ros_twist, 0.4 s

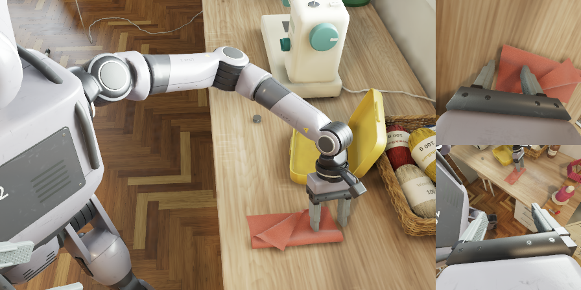R 334 -63 359, 4 78 -63, 99 4 11, 94. L 471 487 17, 26 -21 -94, -59 -81 2, 56. Camera 686 -136 877, -47 53 -71, 75 66 0

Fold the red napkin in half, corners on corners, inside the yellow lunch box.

right_twist: {linear: {x: 0.000, y: 0.000, z: 0.000}, angular: {x: 0.00, y: 0.00, z: 0.00}}
right_gripper: {position: 0.094}
left_twist: {linear: {x: -0.012, y: -0.013, z: 0.000}, angular: {x: 0.00, y: 0.02, z: 0.00}}
left_gripper: {position: 0.034}
